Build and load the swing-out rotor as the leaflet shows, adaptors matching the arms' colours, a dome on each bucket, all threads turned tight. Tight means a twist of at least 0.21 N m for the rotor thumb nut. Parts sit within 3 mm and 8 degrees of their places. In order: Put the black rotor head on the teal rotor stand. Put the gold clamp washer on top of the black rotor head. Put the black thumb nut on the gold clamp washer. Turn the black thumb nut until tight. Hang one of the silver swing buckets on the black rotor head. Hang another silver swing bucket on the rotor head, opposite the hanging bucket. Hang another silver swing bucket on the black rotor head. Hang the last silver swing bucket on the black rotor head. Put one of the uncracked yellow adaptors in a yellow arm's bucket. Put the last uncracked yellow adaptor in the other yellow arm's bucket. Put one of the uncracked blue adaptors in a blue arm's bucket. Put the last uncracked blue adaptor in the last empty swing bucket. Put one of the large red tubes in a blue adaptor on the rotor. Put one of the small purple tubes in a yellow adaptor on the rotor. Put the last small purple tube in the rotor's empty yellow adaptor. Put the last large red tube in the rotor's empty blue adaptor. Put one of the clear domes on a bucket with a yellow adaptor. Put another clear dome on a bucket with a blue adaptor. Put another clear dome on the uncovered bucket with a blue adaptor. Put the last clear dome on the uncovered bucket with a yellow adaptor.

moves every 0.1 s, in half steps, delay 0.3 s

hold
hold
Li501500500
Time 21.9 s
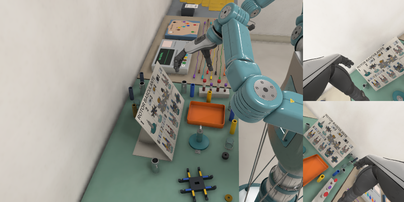C543 R582674525500600500401500512096t515488623i521606624m504606625e664584523 L533636432500600500599500487096t515512623i523394624m506394625e560608358

Li502500500m501500500
Li502500500m502500500
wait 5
Rm500498500
Ri498500500m500481499
Ri496500500m500456485
Ri495500500m501445462
Rm502460457
Ri498500500m502483470
Rm501496488
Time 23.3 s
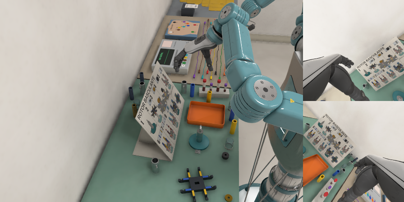C543 R582674525500600500401500512085t515488623i518605624m504571617e664584523 L533636432500600500599500487096t515512623i523394624m506394625e560608358

Rm500499494
Rm500500495
hold
R498504496498498500500
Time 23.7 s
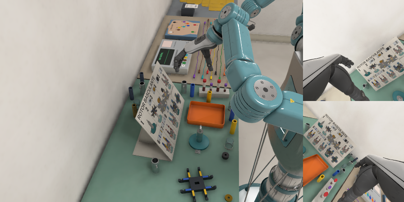C543 R582674525500600500401500512072t515488623i516605624m506543578e664584523 L533636432500600500599500487096t515512623i523394624m506394625e560608358

R496510488496496498500e503518514
R493516480496494498500e505532522
R491518470494492498500e505544530
R489522460490490496500e501554536
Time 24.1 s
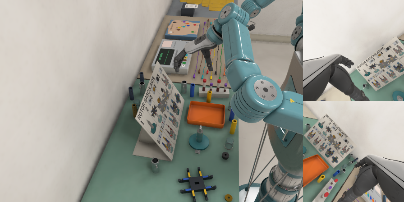C543 R581675524500600499401501511072t515488623i516605624m506543574e664585524 L533636432500600500599500487096t515512623i523394624m506394625e560608358

R484524451488486496500e495568540
R480526443490482496500e489578540
R476524433490478496500e481588541
R473518423490472496500e471596539
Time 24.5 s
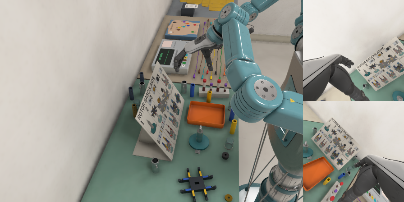C543 R579679516503600493400503503072t515488623i516606624m506543574e664596531 L534636432500600500599500487096t515512623i523394624m506394625e560608358

R473510413490468498500e459600533
R473504407492466500500e447602526
R473498405494464500500
R475490405496462502500
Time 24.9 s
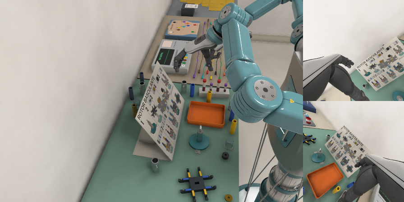C543 R574683500507599487401505484072t515488623i516606624m506543574e659616539 L533636432500600500599500487096t515512623i523394624m506394625e560608358

R479484405500460504500
R483478407502458506500e412576489
R485472412504460508500e411562483
R489468420504462510500e417552477
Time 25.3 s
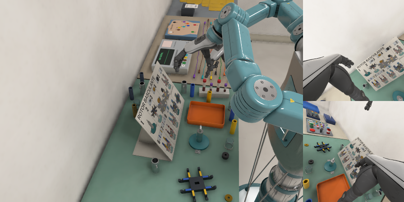C543 R569681480509599487409503458072t515488623i516606624m506543574e644636541 L533636432500600500599500487096t515512623i523394624m506394625e560608358

R493470428506464510500
R498470436508468510500
R500472446508472508500
R500476456506476508500e443520470
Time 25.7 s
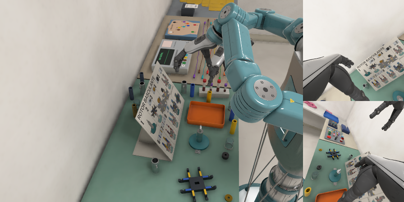C543 R567675464506600493424500435072t515488623i516606624m506543574e626647536 L533636432500600500599500487096t515512623i523394624m506394625e560608358

R501480466504482506500
R501486478504488504500
R502492488502492502500
hold
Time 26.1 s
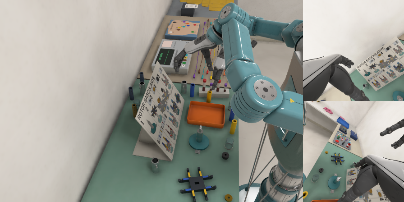C543 R566670454501600499437500422072t515488623i516606624m506543574e614651531 L533636432500600500599500487096t515512623i523394624m506394625e560608358

hold
R500500500
hold
hold
hold
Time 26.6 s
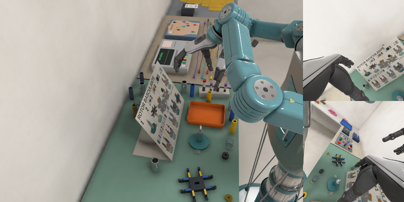C543 R567669453500600500440500420072t515488623i516606624m506543574e612651530 L533636432500600500599500487096t515512623i523394624m506394625e560608358

L502504504504500496500
L506508508508500492500
L512514512513502486500e496510490
L519518517521502479500e493514484
L525520523527502471500e493516478
L533518529533500465500e491524480
L539514531538498457500e491528474
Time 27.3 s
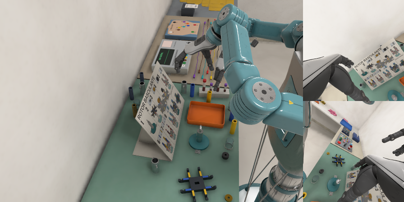C543 R567669453500600500440500420072t515488623i516606624m506543574e612651530 L536638434507599507599494486096t515512623i523394624m506394625e559610356

L545506534546494448500e491532468
L547496534550490440500e491540464
L547480532554488432500e493540460
L545462528557484424500e494546456
